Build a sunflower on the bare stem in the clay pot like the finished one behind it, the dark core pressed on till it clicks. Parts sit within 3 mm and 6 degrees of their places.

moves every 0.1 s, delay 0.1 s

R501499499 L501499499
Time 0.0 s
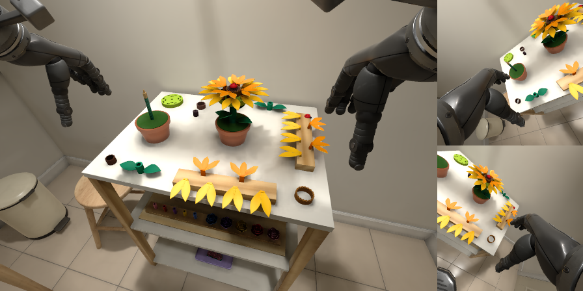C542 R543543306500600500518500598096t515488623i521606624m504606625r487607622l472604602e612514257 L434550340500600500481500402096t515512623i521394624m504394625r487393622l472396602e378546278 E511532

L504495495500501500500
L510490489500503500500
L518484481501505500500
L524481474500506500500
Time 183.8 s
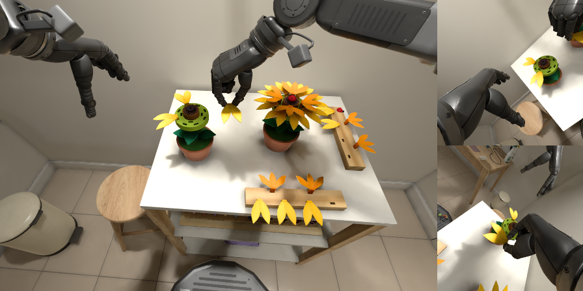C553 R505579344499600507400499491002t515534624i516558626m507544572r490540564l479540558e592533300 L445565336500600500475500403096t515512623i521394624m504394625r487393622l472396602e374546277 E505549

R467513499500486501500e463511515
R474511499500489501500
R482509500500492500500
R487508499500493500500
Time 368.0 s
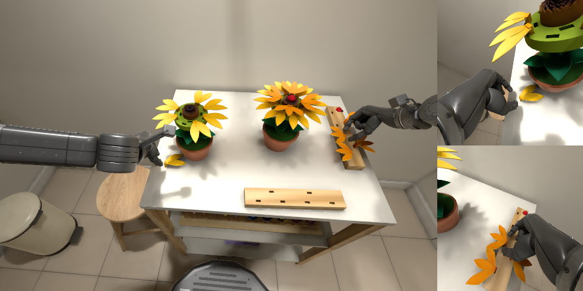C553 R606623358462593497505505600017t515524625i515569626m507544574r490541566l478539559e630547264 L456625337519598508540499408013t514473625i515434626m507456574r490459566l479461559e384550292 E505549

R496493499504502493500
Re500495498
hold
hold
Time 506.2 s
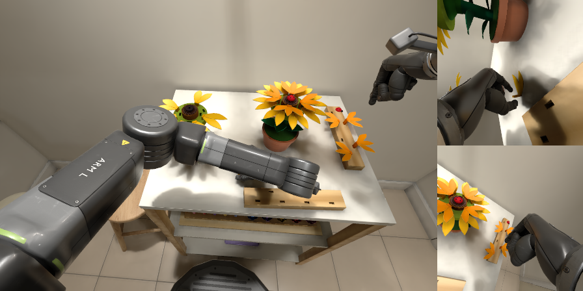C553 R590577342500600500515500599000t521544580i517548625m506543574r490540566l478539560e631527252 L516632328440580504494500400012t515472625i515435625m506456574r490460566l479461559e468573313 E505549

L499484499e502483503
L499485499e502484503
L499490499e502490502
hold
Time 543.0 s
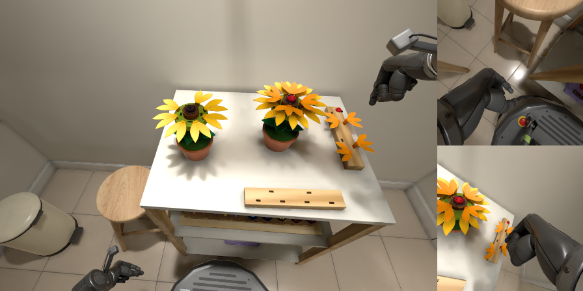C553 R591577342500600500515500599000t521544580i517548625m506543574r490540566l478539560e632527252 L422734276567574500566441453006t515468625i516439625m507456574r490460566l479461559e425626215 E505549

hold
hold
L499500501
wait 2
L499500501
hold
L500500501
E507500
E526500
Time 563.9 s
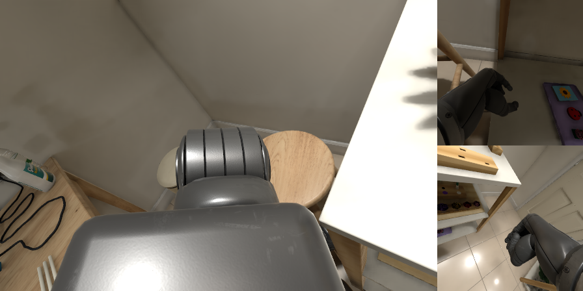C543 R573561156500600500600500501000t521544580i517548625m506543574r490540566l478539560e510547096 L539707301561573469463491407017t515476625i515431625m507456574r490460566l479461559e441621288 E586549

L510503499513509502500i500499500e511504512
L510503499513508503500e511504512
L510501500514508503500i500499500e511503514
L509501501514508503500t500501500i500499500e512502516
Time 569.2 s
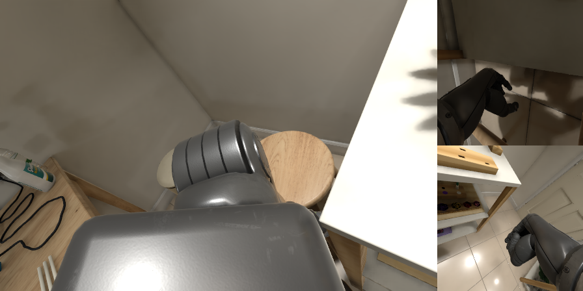C543 R573561156500600500600500501000t521544580i517548625m506543574r490540566l478539560e510547096 L518741326446580526417454469019t515477625i515429625m507456574r490460566l479461559e478629289 E586549

L505498500499488498500t501502500i500498500
L508497500498485497500t500507500i500494500
L507497500498485497500t500502500i500498500
L507497500497485497500t500507500i500493500
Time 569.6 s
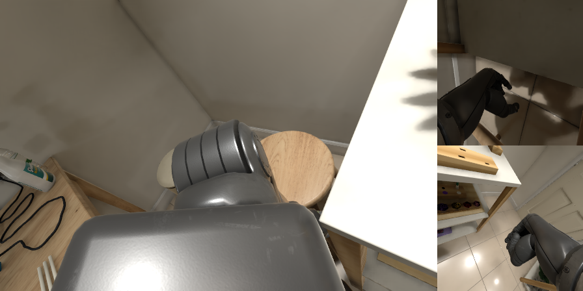C543 R573561156500600500600500501000t521544580i517548625m506543574r490540566l478539560e510547096 L519740325445581517421455459024t515480625i515426625m507456574r490460566l479461559e480629289 E586549

L506498499497485497500t500501500i500499500
L505499498497485498500t500506500i500494500
L505499497496484498500t500502500i500499500
L505499496496484497500t500507500i500493500
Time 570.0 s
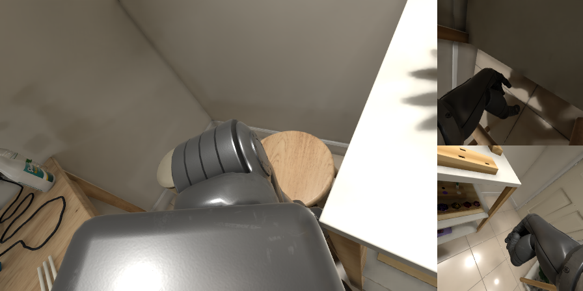C543 R573561156500600500600500501000t521544580i517548625m506543574r490540566l478539560e510547096 L522740324446584503429456445031t515485625i515421625m507456574r490460566l479461559e484629289 E586549

L504499496496485497500t500502500i500498500
L504499495495485497500t500507500i500494500
L504499495494484497500t500502500i500498500
L504500495494484497500t500507500i500493500
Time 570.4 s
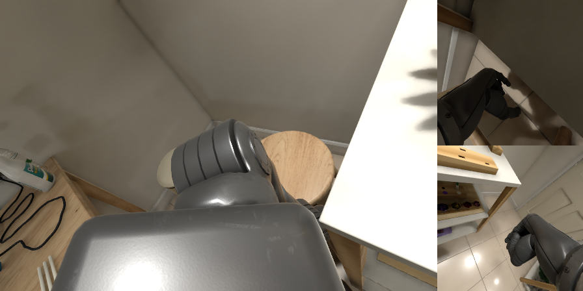C543 R573561156500600500600500501000t521544580i517548625m506543574r490540566l478539560e510547096 L524740322450586486441455433039t515490625i515416626m507456574r490460566l479461559e487628289 E586549

L504500495494486497500t500509500i500490500
L503499497496491498500t500509500
hold
L500499500i500499500
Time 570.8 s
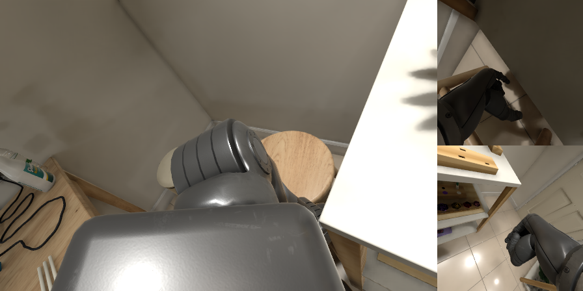C543 R573561156500600500600500501000t521544580i517548625m506543574r490540566l478539560e510547096 L526740320458586470453451427054t515500625i515405626m507456574r490460566l479461559e489628289 E586549

hold
hold
L501500497498497499500t500503500i500497500
L502500493495494497500t500504500i500496500
L503500491494493496500t500506499i500494499
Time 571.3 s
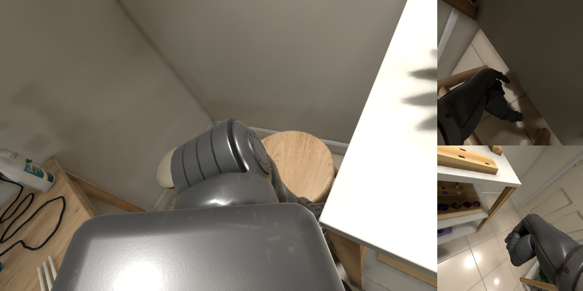C543 R573561156500600500600500501000t521544580i517548625m506543574r490540566l478539560e510547096 L526740319459586469454451426058t515503625i515403626m507456574r490460566l479461559e489628289 E586549

L503501491494493495500t500503500i500497500
L502504492495493492500t500506498i500495498
L501506492495493491500
L501504495497496493500t500503499
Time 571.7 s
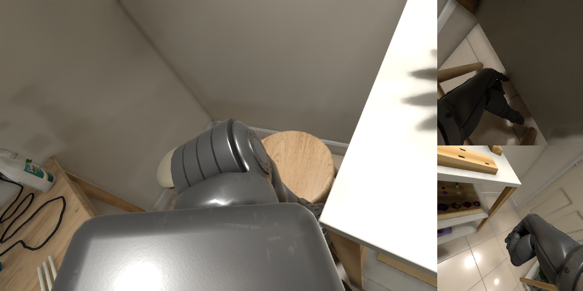C543 R573561156500600500600500501000t521544580i517548625m506543574r490540566l478539560e510547096 L528741315469585458457448426067t515509624i515398625m507456574r490460566l479461559e488628289 E586549

L502500499499498497500
hold
hold
hold
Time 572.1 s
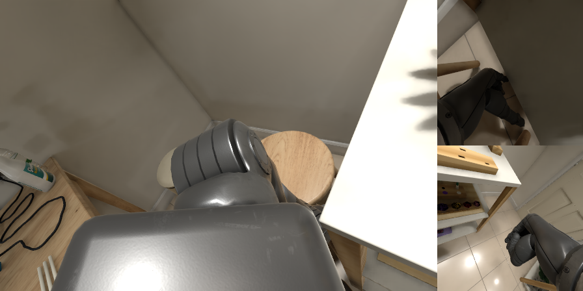C543 R573561156500600500600500501000t521544580i517548625m506543574r490540566l478539560e510547096 L528742314476586455457449425070t515512623i515399625m507456574r490460566l479461559e487628288 E586549

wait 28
L500500500499499499500
L501501499498496497500
L502502498498492496500
L503502497498491495500
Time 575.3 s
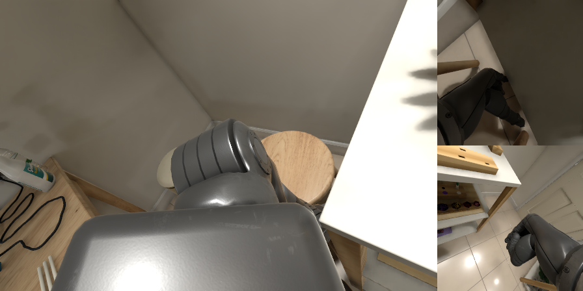C543 R573561156500600500600500501000t521544580i517548625m506543574r490540566l478539560e510547096 L529743313479586453459449425070t515512623i515399625m507456574r490460566l479461559e487628289 E586549

L503502497497491495500
L503502498497491495500
L502502498497491495500
L502503497498493495500
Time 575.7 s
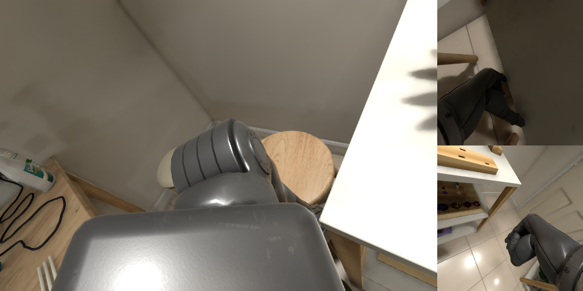C543 R573561156500600500600500501000t521544580i517548625m506543574r490540566l478539560e510547096 L530744312491585448465448422070t515512623i515399625m507456574r490460566l479461559e488628289 E586549

L501503497498494495500
L501502497499496496500
L500501498499498497500
hold
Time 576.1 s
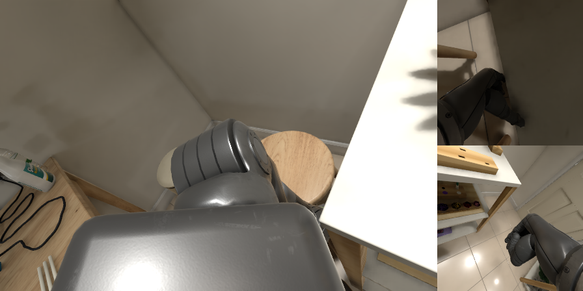C543 R573561156500600500600500501000t521544580i517548625m506543574r490540566l478539560e510547096 L531745311500584446468449420070t515512623i515399625m507456574r490460566l479461559e487628290 E586549

hold
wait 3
L500499499
hold
hold
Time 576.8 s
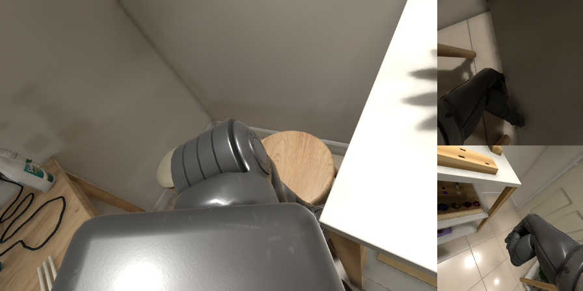C543 R573561156500600500600500501000t521544580i517548625m506543574r490540566l478539560e510547096 L531745310501584445468449421070t515512623i515399625m507456574r490460566l479461559e487628290 E586549

L500499500
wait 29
L501500500499499501500
L502502499498499502500
L499501499498501505500
L494500498499504508500
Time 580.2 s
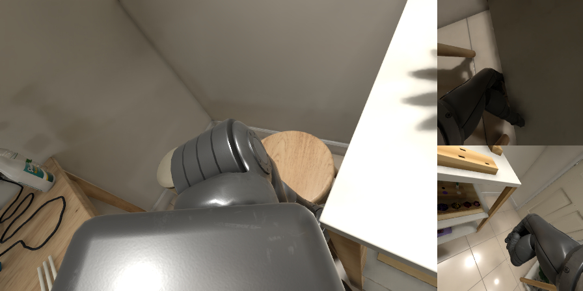C543 R573561156500600500600500501000t521544580i517548625m506543574r490540566l478539560e510547096 L532746310501583444469447421070t515512623i515399625m507456574r490460566l479461559e489628291 E586549

L493498498499506509500
L493498498499506509500
L492498497499506508500
L492498496500506508500
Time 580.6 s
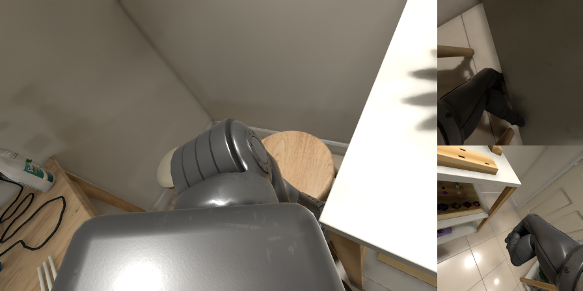C543 R573561156500600500600500501000t521544580i517548625m506543574r490540566l478539560e510547096 L529745309487581443470442424070t515512623i515399625m507456574r490460566l479461559e491628292 E586549

L492498496500505507500
L493499497500505506500
L492499497500505506500
L492499497500504506500
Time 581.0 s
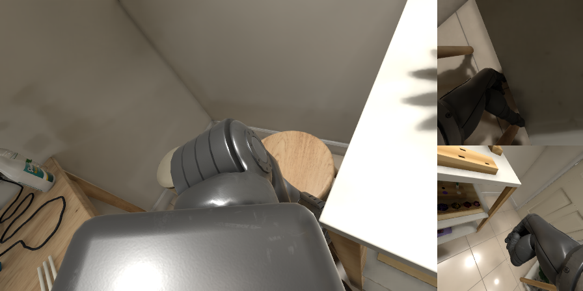C543 R573561156500600500600500501000t521544580i517548625m506543574r490540566l478539560e510547096 L525745308475579445471439426070t515512623i515399625m507456574r490460566l479461559e492627292 E586549

L493499497500503505500
L495499498500503504500
hold
hold
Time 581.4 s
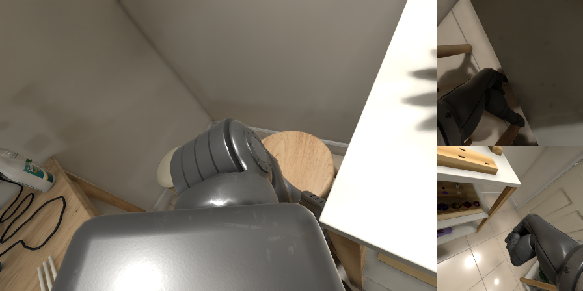C543 R573561156500600500600500501000t521544580i517548625m506543574r490540566l478539560e510547096 L522745307466578447472438427070t515512623i515399625m507456574r490460566l479461559e493627292 E586549

hold
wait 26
L500499500500499500500
L501498500500493501500
L503496500500486502500
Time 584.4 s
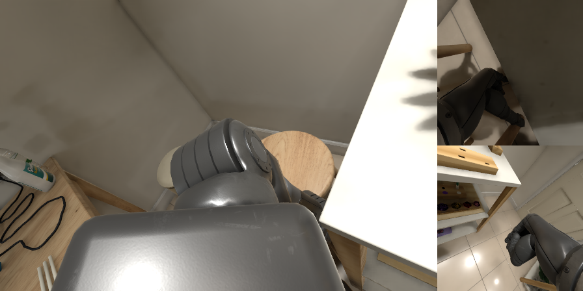C543 R573561156500600500600500501000t521544580i517548625m506543574r490540566l478539560e510547096 L522745307466577446473437427070t515512623i515399625m507456574r490460566l479461559e493627292 E586549

L505496500500482503500
L505497500500481503500
L504497502500480502500
L503497502499481501500
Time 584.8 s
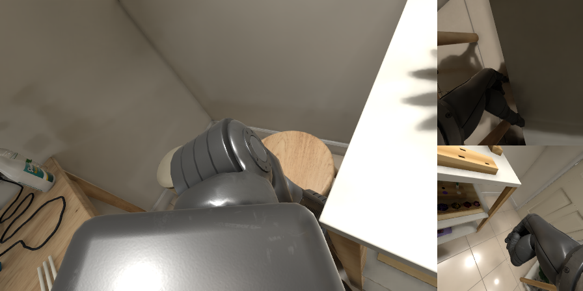C543 R573561156500600500600500501000t521544580i517548625m506543574r490540566l478539560e510547096 L524744307478576439494437423070t515512623i515399625m507456574r490460566l479461559e495627292 E586549

L503497502499481501500
L504497502500481501500
L504498503500480501500
L503498502500481501500
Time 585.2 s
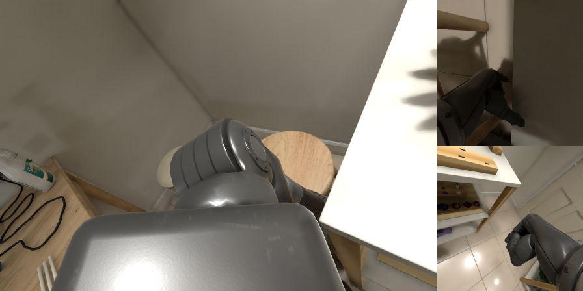C543 R573561156500600500600500501000t521544580i517548625m506543574r490540566l478539560e510547096 L526743307494576435516437424070t515512623i515399625m507456574r490460566l479461559e496627293 E586549

L503498503500481501500
L503498502500482500500
L502498503500489500500
hold
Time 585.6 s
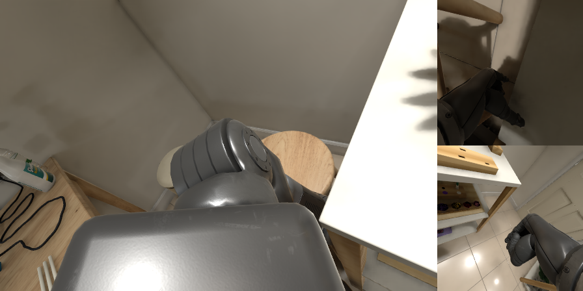C543 R573561156500600500600500501000t521544580i517548625m506543574r490540566l478539560e510547096 L528743309510576436536437431070t515512623i515399625m507456574r490460566l479461559e496626293 E586549

L500499501500499500500
hold
hold
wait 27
L500499500500493501500
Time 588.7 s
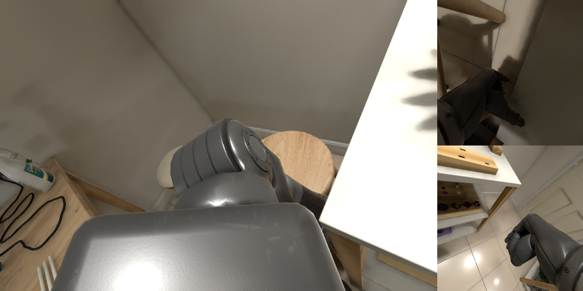C543 R573561156500600500600500501000t521544580i517548625m506543574r490540566l478539560e510547096 L528743309511576436537437432070t515512623i515399625m507456574r490460566l479461559e496626293 E586549

L501499500500486502500
L502499501500482502500
L502499502500481501500
L501500503500480501500
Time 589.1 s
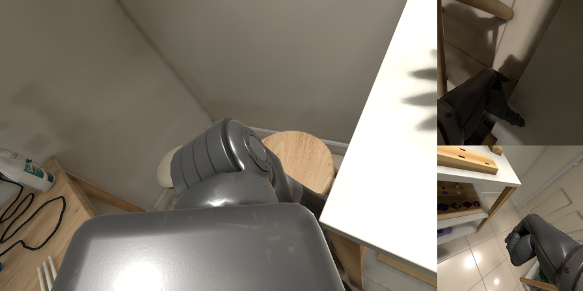C543 R573561156500600500600500501000t521544580i517548625m506543574r490540566l478539560e510547096 L529743309520576438548438438070t515512623i515399625m507456574r490460566l479461559e496626292 E586549

L501500503500480501500
L502499504501481501500
L501499504501481501500
L500500504500481501500
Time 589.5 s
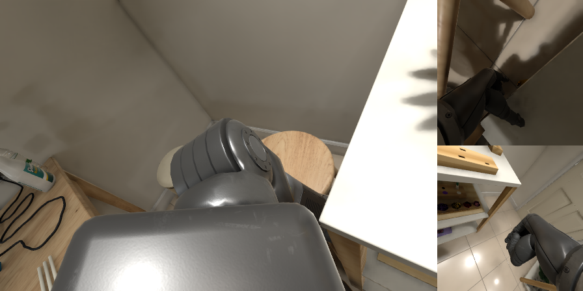C543 R573561156500600500600500501000t521544580i517548625m506543574r490540566l478539560e510547096 L530743311535577447565439454070t515512623i515399625m507456574r490460566l479461559e496626292 E586549

L500500504500482501500
L501499503500488500500
L500499501
hold
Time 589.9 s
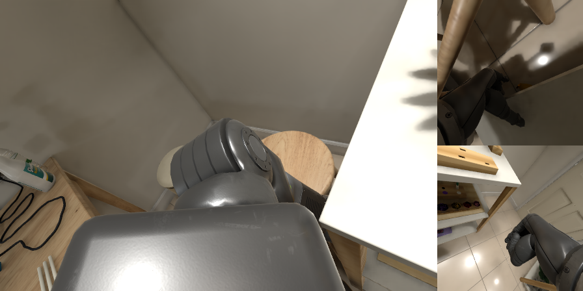C543 R573561156500600500600500501000t521544580i517548625m506543574r490540566l478539560e510547096 L531743312545578456574440470070t515512623i515399625m507456574r490460566l479461559e497626292 E586549

hold
hold
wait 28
L501499499500507501500
L502499498500515502500
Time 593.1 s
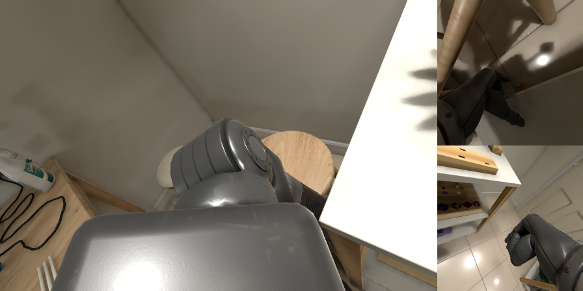C543 R573561156500600500600500501000t521544580i517548625m506543574r490540566l478539560e510547096 L531743313546578456574440470070t515512623i515399625m507456574r490460566l479461559e496626292 E586549

L502498498500519502500
L500498497499519502500
L499499497499518501500
L499499498499518500500
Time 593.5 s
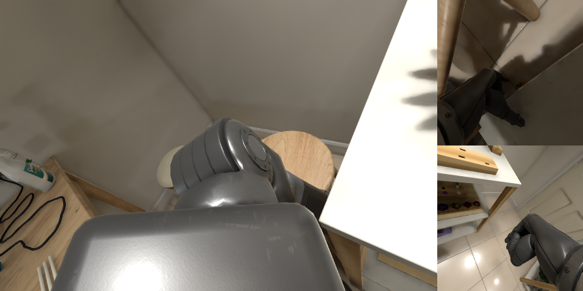C543 R573561156500600500600500501000t521544580i517548625m506543574r490540566l478539560e510547096 L531743311532579447567442454070t515512623i515399625m507456574r490460566l479461559e499625295 E586549

L498499498499519499500
L499498498498519499500
L498498498498518499500
L498498498498518498500
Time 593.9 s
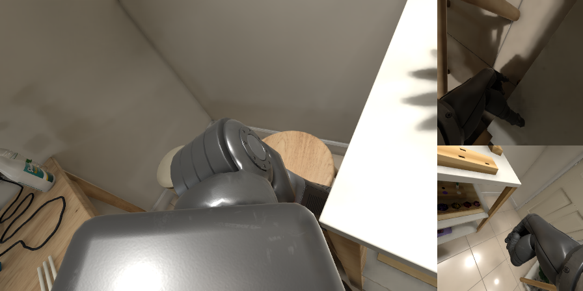C543 R573561156500600500600500501000t521544580i517548625m506543574r490540566l478539560e510547096 L530743310518577439553440439070t515512623i515399625m507456574r490460566l479461559e500625296 E586549

L497499498499519498500
L497499499499519499500e501501497
L497499499499518499500
L498498499499518499500
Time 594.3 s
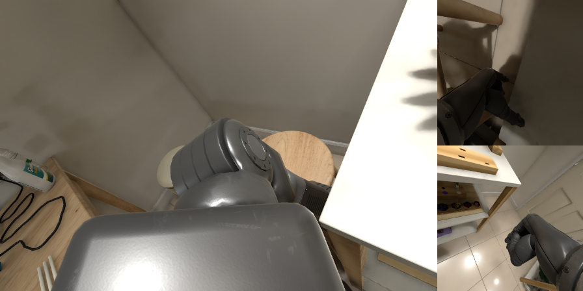C543 R573561156500600500600500500000t521544580i517548625m506543574r490540566l478539560e510547096 L528743309502576435534438429070t515512623i515399625m507456574r490460566l479461559e500625296 E586549

L497498499499519499500
L497498500499518499500
L497499501499518498500
L498499502499518498500
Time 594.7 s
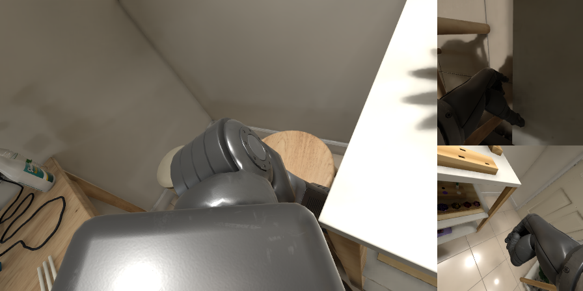C543 R572561156500600500600500501000t521544580i517548625m506543574r490540566l478539560e510547096 L527742309486575435514437424070t515512623i515399625m507456574r490460566l479461559e499625295 E586549

L498499501499519499500
L498499501499517499500
L499499501499511499500
hold
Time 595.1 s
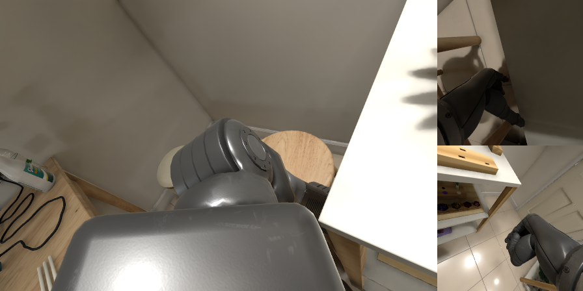C543 R572561156500600500600500501000t521544580i517548625m506543574r490540566l478539560e510547096 L525742310472575440493436424070t515512623i515399625m507456574r490460566l479461559e499625296 E586549

hold
hold
hold
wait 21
L501499502500505497500
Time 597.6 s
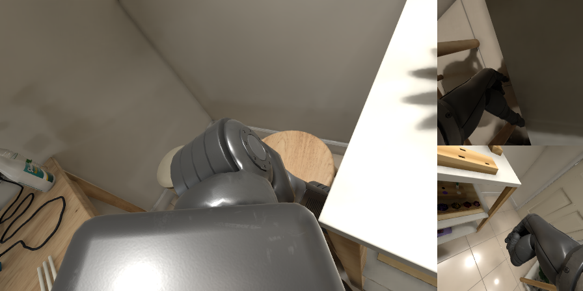C543 R572561156500600500600500501000t521544580i517548625m506543574r490540566l478539560e510547096 L525742310470574441490435424070t515512623i515399625m507456574r490460566l479461559e499625296 E586549

L502499503499509494500
L505499504500505491500
L507500504501499489500
L507502501501496487500
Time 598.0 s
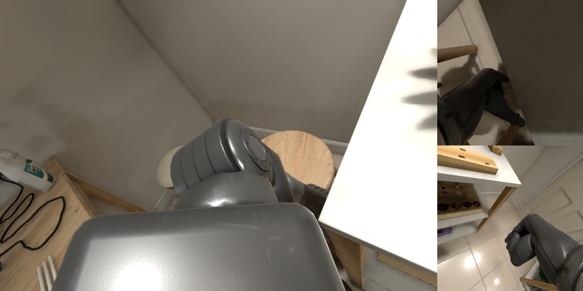C543 R572561156500600500600500501000t521544580i517548625m506543574r490540566l478539560e510547096 L526742311471576442480436426070t515512623i515399625m507456574r490460566l479461559e497626294 E586549

L506503498500495486500
L504504494499495487500
L503504494499495487500
L502504494499495489500
